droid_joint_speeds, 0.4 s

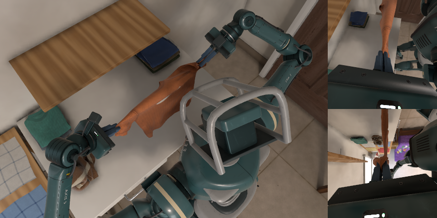R joints 115 86 -78 122 149 -73 131, 309 -200 1164, 9 85 -53, -98 -1 -18, 4. L joints 112 77 -67 120 -40 83 -35, 311 198 1172, 13 -70 -70, -99 -1 -17, 2. Torso joints 323. Base. Camera 4 271 1891, 32 -30 -90, -67 -74 1

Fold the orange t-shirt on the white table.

[0.00, 0.00, 0.00, 0.00, 0.00, 0.00, -0.01, 0.95, 0.00, -0.01, 0.00, 0.00, 0.00, 0.00, 0.01, 1.00, 0.000, 0.000, 0.097, 0.000]
